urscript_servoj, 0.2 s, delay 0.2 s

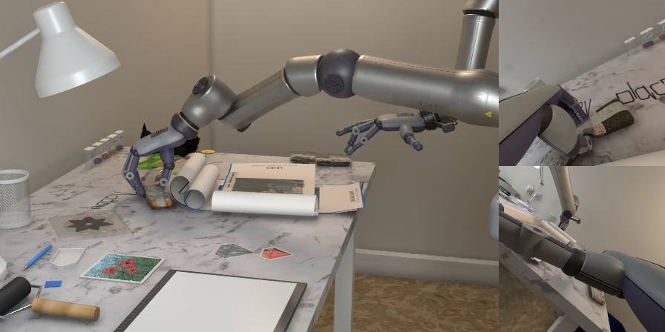R joints -21 54 129 -9 -55 -19, 514 36 772, 33 30 -90, 68 59 45, 98, tips 134 1 35, 28 115 137, 5 116 138, -21 151 116. L joints 18 70 46 -72 36 80, 749 529 760, 10 5 -99, -62 -78 -11, 27, tips 16 -27 137, 24 -70 138, 6 -71 138, -13 -66 134. Camera -645 1591 1284, 69 -68 -26, -70 -71 0
servoj([-0.3716, 0.9512, 2.2476, -0.1653, -0.9543, -0.3337]) # right
rq_move(18) # right
set_thumb([0.134, 0.001, 0.035]) # right
set_index([0.028, 0.115, 0.137]) # right
set_middle([0.005, 0.116, 0.138]) # right
set_ring([-0.021, 0.151, 0.116]) # right
servoj([0.3068, 1.2168, 0.7992, -1.2609, 0.6247, 1.4050]) # left
rq_move(190) # left
set_thumb([0.016, -0.027, 0.137]) # left
set_index([0.024, -0.070, 0.138]) # left
set_middle([0.006, -0.071, 0.138]) # left
set_ring([-0.013, -0.066, 0.134]) # left

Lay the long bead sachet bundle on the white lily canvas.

servoj([0.3036, 1.2132, 0.7853, -1.2388, 0.6334, 1.3790]) # left
rq_move(226) # left
set_thumb([0.016, -0.032, 0.136]) # left
set_index([0.024, -0.068, 0.138]) # left
set_middle([0.005, -0.070, 0.138]) # left
set_ring([-0.013, -0.065, 0.133]) # left
